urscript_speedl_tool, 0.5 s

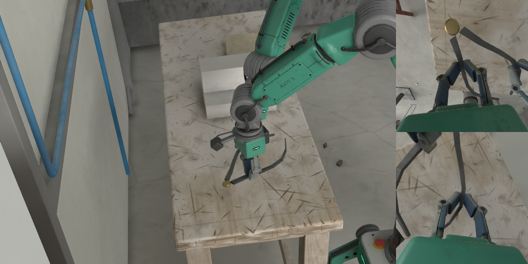R 24 1050 1183, -29 87 -40, -81 0 59, 8. L 39 1039 1066, 1 100 -1, -39 1 92, 10. Camera 1147, -6 64 77, 100 9 0

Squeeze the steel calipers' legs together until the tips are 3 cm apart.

speedl(in_tool([-0.013, 0.023, -0.007, 0.02, -0.01, -0.04]), a=5) # right
rq_move(167) # right
speedl(in_tool([0.000, 0.000, 0.000, 0.00, 0.00, 0.00]), a=5) # left
rq_move(254) # left
